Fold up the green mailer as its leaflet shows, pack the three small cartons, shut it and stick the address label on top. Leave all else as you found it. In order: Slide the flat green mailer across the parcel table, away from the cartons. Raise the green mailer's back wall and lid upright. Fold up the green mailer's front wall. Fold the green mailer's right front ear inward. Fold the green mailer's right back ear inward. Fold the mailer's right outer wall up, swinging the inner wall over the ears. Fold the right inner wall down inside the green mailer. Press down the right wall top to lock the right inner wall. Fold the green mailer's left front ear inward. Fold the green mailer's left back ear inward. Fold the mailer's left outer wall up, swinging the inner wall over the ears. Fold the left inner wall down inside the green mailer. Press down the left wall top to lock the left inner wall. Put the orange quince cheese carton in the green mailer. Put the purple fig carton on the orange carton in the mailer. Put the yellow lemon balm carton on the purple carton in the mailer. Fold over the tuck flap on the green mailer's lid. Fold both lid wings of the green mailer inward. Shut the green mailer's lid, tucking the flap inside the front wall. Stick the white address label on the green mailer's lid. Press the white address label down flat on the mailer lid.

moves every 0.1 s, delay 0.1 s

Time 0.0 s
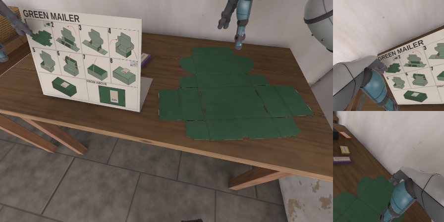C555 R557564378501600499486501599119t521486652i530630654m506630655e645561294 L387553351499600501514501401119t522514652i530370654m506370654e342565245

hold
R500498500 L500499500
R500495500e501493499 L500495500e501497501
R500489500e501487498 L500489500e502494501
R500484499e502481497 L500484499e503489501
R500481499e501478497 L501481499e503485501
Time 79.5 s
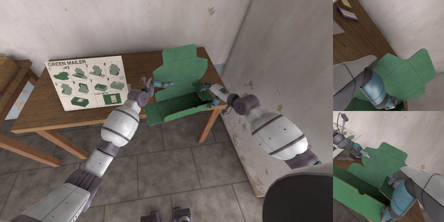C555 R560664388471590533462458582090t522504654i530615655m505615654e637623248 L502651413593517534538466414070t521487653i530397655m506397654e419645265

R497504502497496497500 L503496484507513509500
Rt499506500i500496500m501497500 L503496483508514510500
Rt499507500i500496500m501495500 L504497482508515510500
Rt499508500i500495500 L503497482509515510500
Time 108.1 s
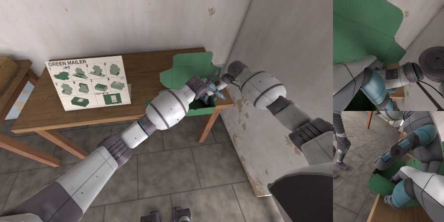C555 R571679394506600500401506491008t522548652i530576654m506577652e626609297 L573652393580560503527470409119t521514652i530371654m507370655e449631294

Rt500499500i500501500
Rt500498500i500502500m500502500 Lm489491498
Ri500502500 Lm489491498
Lm489491498
Rt500498500
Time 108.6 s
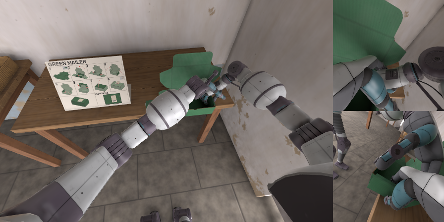C555 R571679394506600500401506491013t521546652i530579654m506580652e626609297 L573652393580560503527470408119t521514652i530371654m506370654e449631294

Rt500493500m500501501
Rt500492500
R500500501t500493501m500501502
Rm500499501
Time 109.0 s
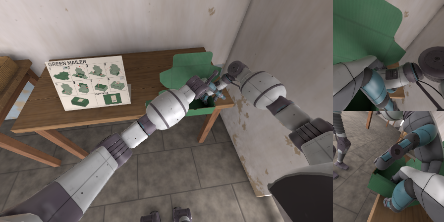C555 R571679394506600500401506491020t521539652i530579654m506581654e626609297 L573652393580560503527470408119t521514652i530371654m506370654e449631294

hold
Rm500498500
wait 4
R501502503
hold
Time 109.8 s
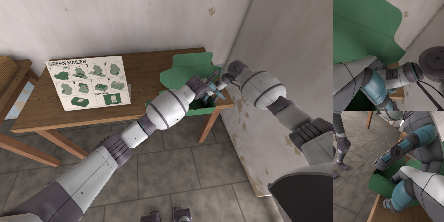C555 R571679394506600500401506491021t521537653i530579654m506579654e626609297 L573652393580560503527470408119t521514652i530371654m506370654e449631294

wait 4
Rm499499500
L497510501
L497507501m490491498
Rm500499500 L497504501
L497501501
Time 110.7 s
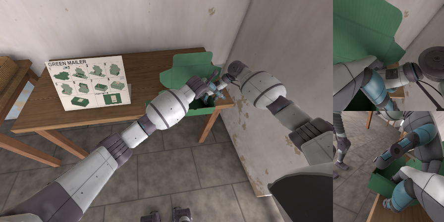C555 R571679394506600500401506491021t521537653i530579654m505579655e626609297 L573652393580560503526469409119t521514652i530371654m505369654e449630294

L497498501
L497496501m494494499
Rm501498499 L495495500m495496499
Ri499499501 L484496497m496498499
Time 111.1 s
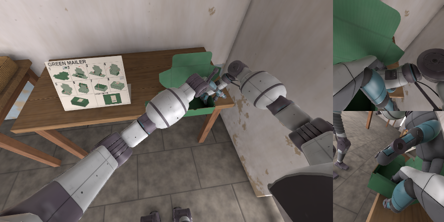C555 R571679394505600500401505491022t521537653i530579654m505580655e626608296 L572649393580560502527467409119t521514652i530371654m500365654e448630295

L471498494m498500499e475503495
L460499489m506504501e463505490
L455498485m508506501e458506486
Ri500500499m499500500 L452499482m508505501e456507482
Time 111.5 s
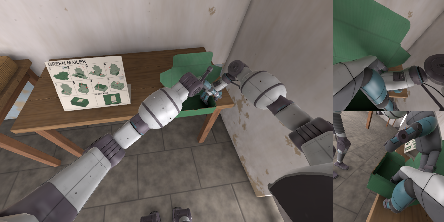C555 R571679394505600500401505491021t521537653i529578655m506578654e626608296 L560648390580560502528466410119t521514652i530371654m500365654e435632291

Rm500501500 L455500482e458506482
R500502499 L472500488
L489501495
hold
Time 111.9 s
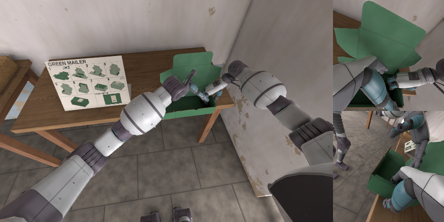C555 R571679394506600500401506491021t521537653i529578654m506579654e627608296 L545647384580560502528466410119t521514652i530371654m506369654e424633286

hold
L501501500
hold
hold
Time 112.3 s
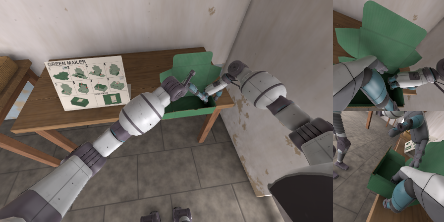C555 R571679394506600500401506491021t521537653i529578654m506579654e626608296 L545647384580560502528466410119t521514652i530371654m506369654e424633286

hold
hold
hold
hold
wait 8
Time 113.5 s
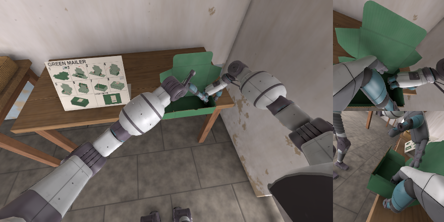C555 R571680394506600500401506491021t521537653i529578654m506579654e626609296 L545647384580560501528466410119t521514652i530371654m506369654e424633286

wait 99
R500485500500499503500t500498500i500503500m500502500 L491496493
R500469500500497505500 L482493486
R500459499500497504500t500498500 L476491482
R498461496 L477491482
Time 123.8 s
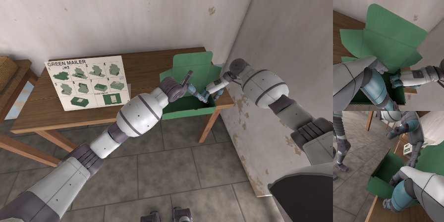C555 R570671394501600500401501489025t521536653i529581654m506581654e628606296 L541645380580560502528466410119t521514652i530371654m506369654e418634282

R499466497 L478492482e476499489
R502471498 L479492484
R508485500 L486495490
R511498501
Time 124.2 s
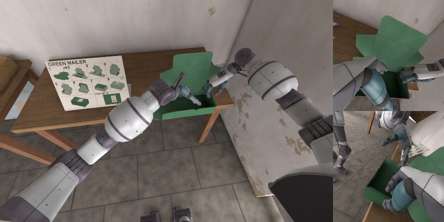C555 R571658393501600500401501488025t521535653i529581654m506581654e632602296 L532642374580560502528466410119t521514652i530371654m506369654e410634278

R509507501
R504509501
R500509501
R500509500
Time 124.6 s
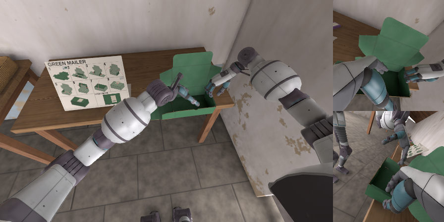C555 R573661393501600500401500488025t521535653i529581654m506581654e631603296 L531642373580560502528466410119t521514652i530371654m506369654e410634278

R500508500500500500500
R501507500m499502502
Rm499503503
Rm499504503
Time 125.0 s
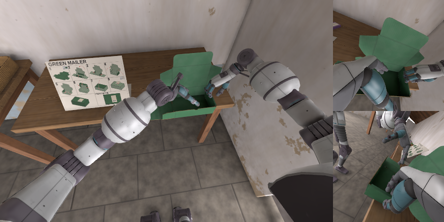C555 R573661393500600500401500488024t521535653i529581654m506579653e632604296 L532642374580560501527466410119t521514652i530371654m506369654e410634278

Rm500502502
hold
R499498499m500499499 L499498500
R499498499
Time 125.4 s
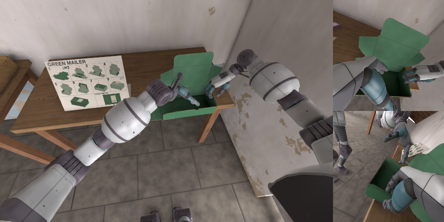C555 R574663393500600500401500488026t521535653i529581654m506583656e631604295 L531642373580560501527466410119t521514652i530371654m506369654e410634278

R500498499m500499499
hold
L500500500
hold
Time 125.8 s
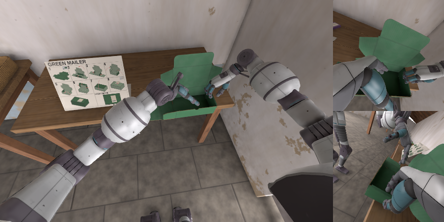C555 R574662393500600500401500488026t521535653i529581654m505582655e632603295 L531642373580560501528466410119t521514652i530371654m506369654e410634278

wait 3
R500498500
R500496500
R500494500
R500493500
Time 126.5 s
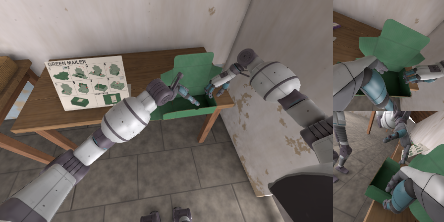C555 R573661393500600500401500488026t521535653i529581654m505582655e632603295 L531642373580560501528466410119t521514652i530371654m506369654e410634278

R500490500
R500489500
R500492500
hold
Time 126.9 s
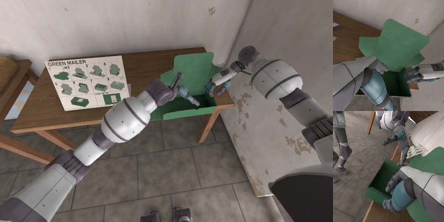C555 R573657393500600500401500488026t521535653i529581654m505582655e633602296 L531642374580560501527466410119t521514652i530371654m506369654e410634278

hold
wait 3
R500501500
hold
hold
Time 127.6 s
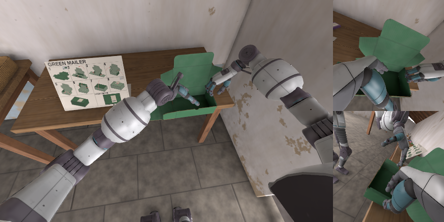C555 R574657393500600500401500488026t521535653i529581654m505582655e633602296 L531642374580560501528466410119t521514652i530371654m506369654e410634278

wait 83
R498500500 L499500500
R496500501 L497500500 B500498499
R494500501500499500500 L494500500 B500497497
R493500501 L492500500500499500500 B500496496
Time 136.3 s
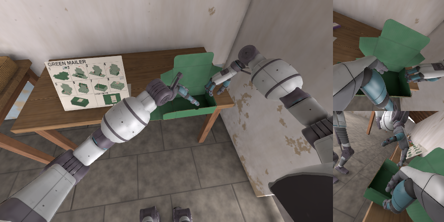C555 R572657393501600500401500487026t521535653i529581654m505582655e632602296 L530642374580560502528466410119t521514652i530371654m506369654e409634278

R490501501500499500500 L491500500 B500495495
R487501501500499500500 L489500500500499500500 B500494495
R485500502 L486500500500499500500 B500493494
R484500502500498500500 L484501500499498500500 B500492493
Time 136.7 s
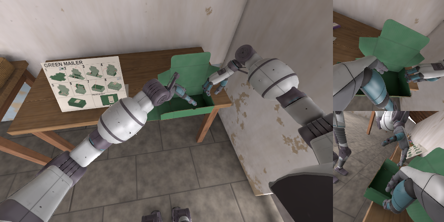C555 R567657393500600500401500486026t521535653i529581654m505582655e630603298 L526641374580560503529466411119t521514652i530371654m506369654e406634276

R482500502 L483501499 B501491492
R480500502500498500500e492501508 L482500499500498500500e485496494 B501490491
R478500502 L479500499 B500489490
R476500502500498500500 L477500499500498500500 B500488490
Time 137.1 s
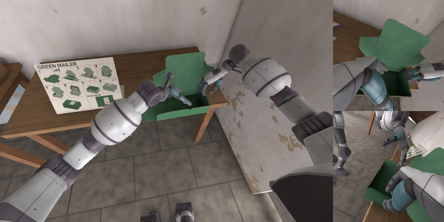C555 R560657394501600500401501484026t521535653i529581654m505582655e627604301 L519642373580560505531466411119t521514652i530371654m506369654e401633273

R475501501500498501500 L476501498500498500500 B500488489
R473500502500497501500 L475500498500498500500 B500487488
R472500503500497500500 L473500499500497500500 B500486487
R469500502 L472500498 B501485487
